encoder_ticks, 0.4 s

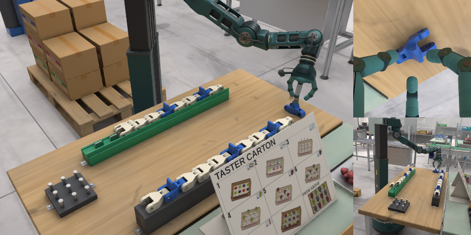R joints 19 53 48 -40 -102 -96, 576 -240 81, -2 3 -100, 37 93 2, 47, tips 0 -31 152, 28 16 152, -27 16 152. Torso joints 686. Base. Camera 262 -1548 921, -12 80 -59, 99 13 -4
2263,2654,2598,1594,885,952,47,0,-31,152,28,16,152,-27,16,152,686,0,0,2048

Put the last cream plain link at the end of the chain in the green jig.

2263,2651,2506,1608,959,1007,47,0,-31,152,27,16,152,-28,16,152,686,0,0,2048
